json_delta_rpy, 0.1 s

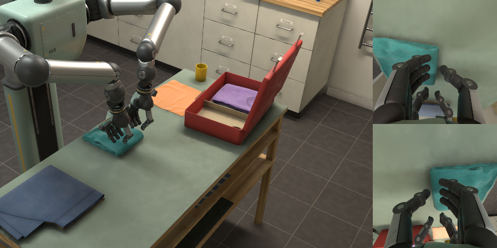R 475 -53 84, -4 14 -99, -100 -2 4, 18, tips 0 -19 145, 23 17 146, 0 17 147, -23 17 147. L 476 59 86, -4 -15 -99, 100 1 -4, 18, tips 0 19 145, 23 -17 147, 0 -17 146, -23 -17 147. Base. Camera 1471 -1136 1190, -44 69 -58, 82 57 5

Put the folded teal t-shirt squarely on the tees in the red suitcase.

{"right": {"position": {"x": -0.2, "y": 0.1, "z": -0.9}, "rotation": {"roll": 0.3, "pitch": 1.4, "yaw": 0.0}, "grip": 0.16, "thumb": {"thumb_x": 0.0, "thumb_y": -1.5, "thumb_z": 0.0}, "index": {"index_x": 0.0, "index_y": 1.4, "index_z": -0.2}, "ring": {"ring_x": 0.0, "ring_y": 1.0, "ring_z": 0.0}}, "left": {"position": {"x": -0.2, "y": 0.1, "z": -1.9}, "rotation": {"roll": 0.3, "pitch": 1.4, "yaw": 0.0}, "grip": 0.17, "thumb": {"thumb_x": 0.0, "thumb_y": 1.0, "thumb_z": 0.0}, "ring": {"ring_x": 0.0, "ring_y": -1.0, "ring_z": 0.0}}}
